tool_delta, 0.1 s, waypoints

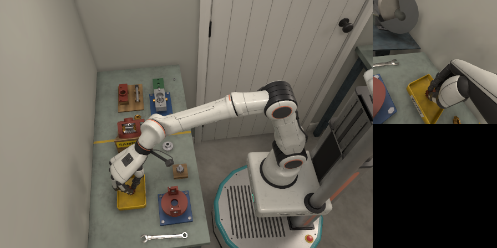R -218 1092 487, -6 100 -5, -82 -8 -57, 0, tips 22 52 176, 34 72 178, 9 74 178, -14 62 80, -31 59 72. Base. Camera 1147, 0 81 59, 100 0 0

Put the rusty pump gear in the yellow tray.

R500500504499499500500t501508498i499496498m500497498r501499499l501500500 B500500500
